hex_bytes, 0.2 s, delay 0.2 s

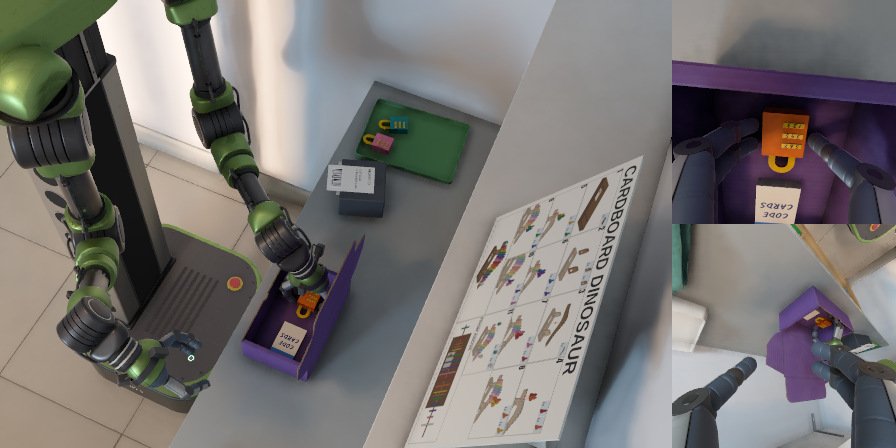R -211 1449 573, 66 71 25, -36 0 93, 59, tips 0 -39 145, 12 38 147, -12 38 146. L -3 1672 823, 0 100 0, 92 0 -40, 53, tips 0 35 145, 12 -35 146, -12 -35 146. Base. Camera 2471, 3 85 52, 100 -4 0

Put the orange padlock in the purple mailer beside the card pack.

80080080080080080086280080080080080080080080080081E7F55F98008008009358008008008008197FE80081C7FE800800800
